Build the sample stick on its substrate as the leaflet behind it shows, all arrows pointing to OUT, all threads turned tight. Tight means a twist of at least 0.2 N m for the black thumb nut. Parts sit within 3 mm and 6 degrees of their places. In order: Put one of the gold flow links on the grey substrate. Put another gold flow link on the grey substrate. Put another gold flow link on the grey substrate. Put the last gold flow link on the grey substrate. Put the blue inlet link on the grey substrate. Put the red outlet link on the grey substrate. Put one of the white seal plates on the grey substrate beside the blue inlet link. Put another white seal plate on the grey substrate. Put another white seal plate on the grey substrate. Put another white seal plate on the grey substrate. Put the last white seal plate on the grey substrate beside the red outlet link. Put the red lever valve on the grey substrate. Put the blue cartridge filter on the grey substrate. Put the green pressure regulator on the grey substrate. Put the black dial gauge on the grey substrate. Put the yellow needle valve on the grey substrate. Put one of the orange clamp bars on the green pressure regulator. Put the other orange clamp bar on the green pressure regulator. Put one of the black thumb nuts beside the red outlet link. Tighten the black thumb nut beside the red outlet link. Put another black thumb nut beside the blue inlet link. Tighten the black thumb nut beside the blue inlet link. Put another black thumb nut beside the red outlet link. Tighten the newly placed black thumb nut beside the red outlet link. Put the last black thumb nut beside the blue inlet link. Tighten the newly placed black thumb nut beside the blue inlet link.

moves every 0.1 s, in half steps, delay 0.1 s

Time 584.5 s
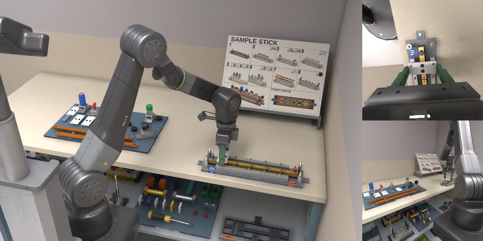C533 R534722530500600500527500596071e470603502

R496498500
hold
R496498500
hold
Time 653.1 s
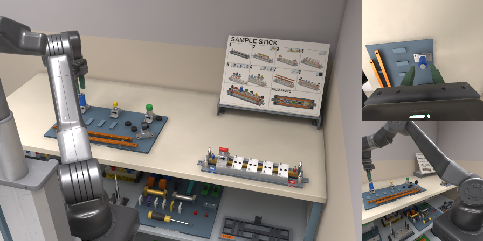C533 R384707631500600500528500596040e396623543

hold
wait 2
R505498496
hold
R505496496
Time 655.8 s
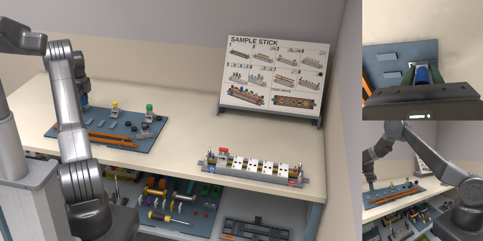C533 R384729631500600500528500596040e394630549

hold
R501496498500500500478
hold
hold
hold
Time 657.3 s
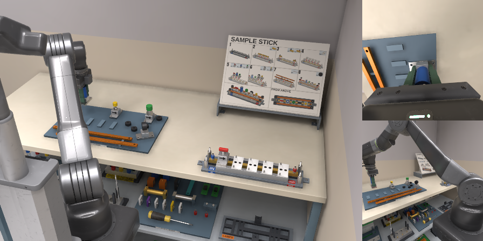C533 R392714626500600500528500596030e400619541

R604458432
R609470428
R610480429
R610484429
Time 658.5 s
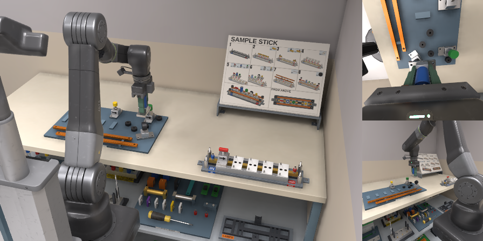C533 R464703579499600500528500596030e432594508

R613490428
R612490430
R610490429
R610488429
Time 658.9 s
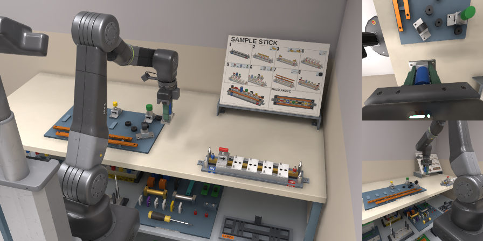C533 R489702564499600500528500596030e440593502

R610488429
R612490430
R613490428
R611492427
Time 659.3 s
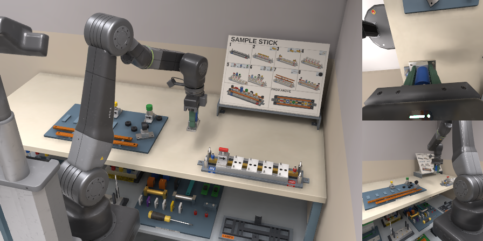C533 R510700550499600500528500596030e447594499

R610500429
R609508430
R605520434
R594536440
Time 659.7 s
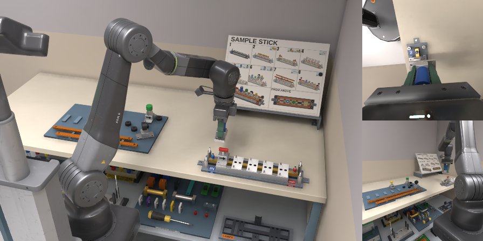C533 R537702532499600500528500596030e464599497

R565554457
R536566475
R515560490
R503544499
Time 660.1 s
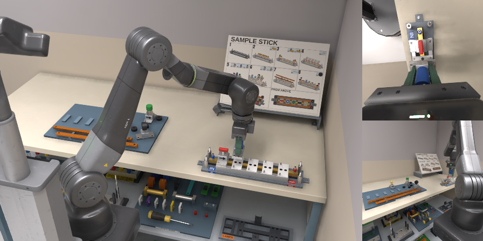C533 R547716526500600500528500596030e475605499

R497522501
hold
hold
hold
hold
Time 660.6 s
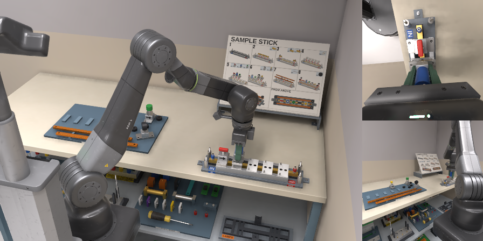C533 R547719526500600500528500596030e476606500

hold
R496496500
hold
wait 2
R497504498
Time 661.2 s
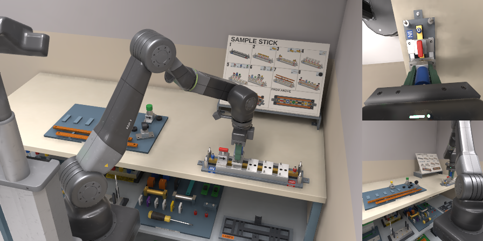C533 R547719526500600500528500596030e476606500

R496512500
R497514501
R498512499
R497510498
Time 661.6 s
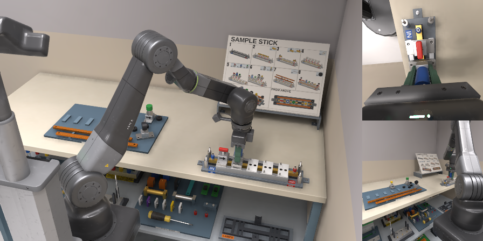C533 R547722526500600500528500596030e477607501

R497506498
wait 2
R498498499500500500510
R498498499500500500506
hold
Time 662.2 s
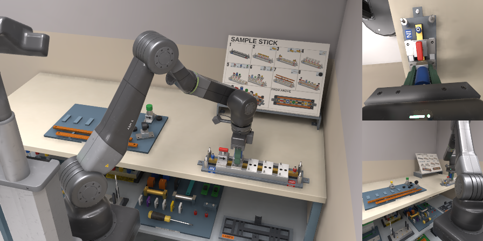C533 R546724526500600500528500596030e478608501

hold
hold
hold
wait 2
R497482498
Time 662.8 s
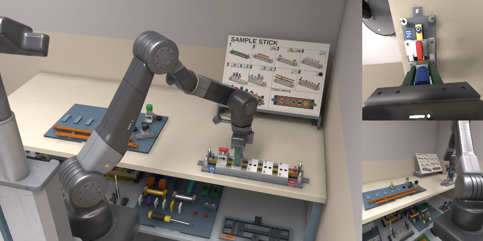C533 R547724526500600500528500596036e478608501

R497462498
R498448499
R498440499500500500505
R498438499
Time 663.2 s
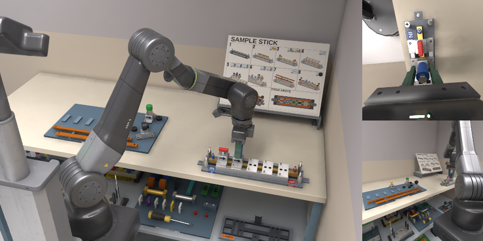C533 R546713526500600500528500596036e473604499

R495436501
R483436513
R468438530
R443452552
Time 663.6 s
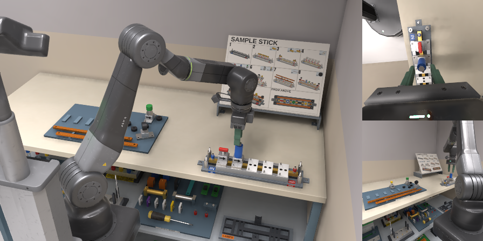C533 R544701528500600500528500596041e469601497

R422468572
R410486584
R405500588
R405510588
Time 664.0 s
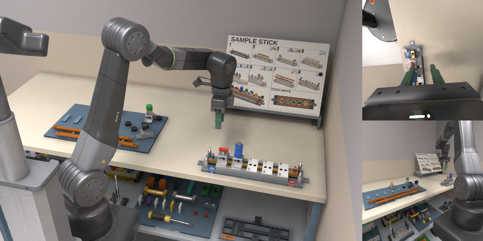C533 R527696545500600500528500596041e458597499

R405514588
R405516588
R405518588
R406518586502498501500
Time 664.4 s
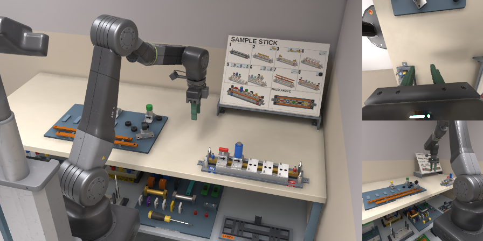C533 R504700567500600499528501596041e448597508

R408516587
R408516587
R405518588
R408518587
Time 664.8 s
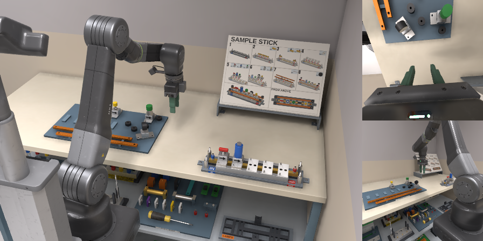C533 R486703585500600500527500596041e443600515

R409520585
R415522580
R426520570
R447518550
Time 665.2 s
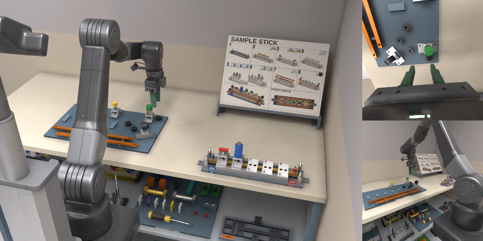C533 R465709606500600500527500596041e434607530

R466516529
R486508512
hold
hold
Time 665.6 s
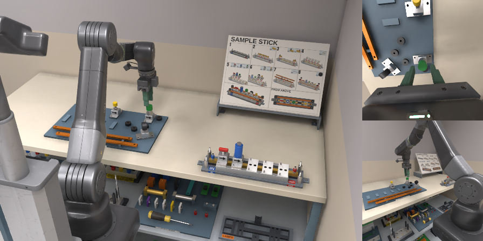C533 R461711610500600500527500596041e432609533

hold
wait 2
R502500497
hold
hold
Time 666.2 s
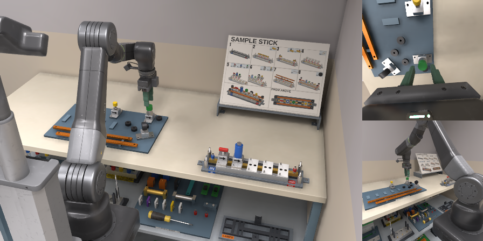C533 R461711610500600500527500596041e432609533

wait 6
R501508498
R502522497
R502544497
R499558497
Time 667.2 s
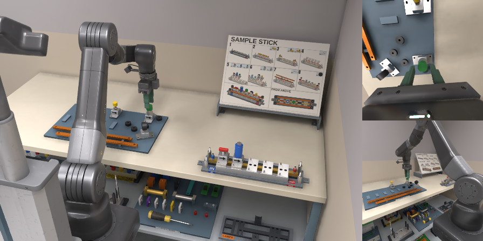C533 R461717609500600500527500596041e433611535

R500556500
R499546497
R499532497
R499520497
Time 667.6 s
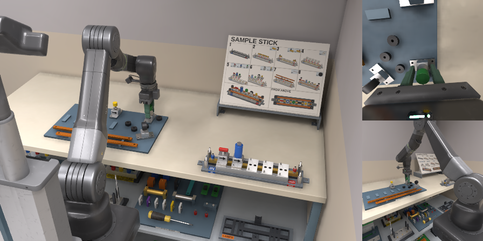C533 R461727609500600500527500596041e434615539

R500510500
R501504498
hold
hold
